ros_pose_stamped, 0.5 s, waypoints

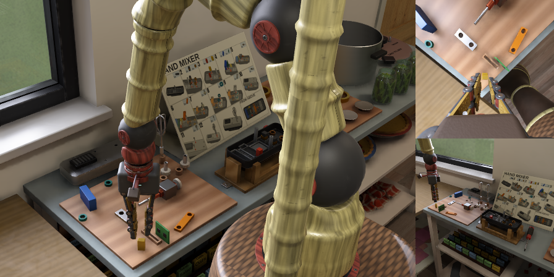R 488 -20 82, 0 -1 -100, -75 -66 0, 19. Base. Camera -300 695 1038, 53 -64 -55, -75 -66 5
pose: {position: {x: 0.4877, y: -0.0196, z: 0.0823}, orientation: {x: 0.912, y: -0.411, z: 0.001, w: 0.003}}
gripper: {position: 0.0191}
base: {forward: 0.0000, left: 0.0000, turn_left: 0.000}

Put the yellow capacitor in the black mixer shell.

pose: {position: {x: 0.4871, y: -0.0206, z: 0.0540}, orientation: {x: 0.904, y: -0.428, z: -0.001, w: 0.000}}
gripper: {position: 0.0341}
base: {forward: 0.0001, left: -0.0001, turn_left: 0.000}
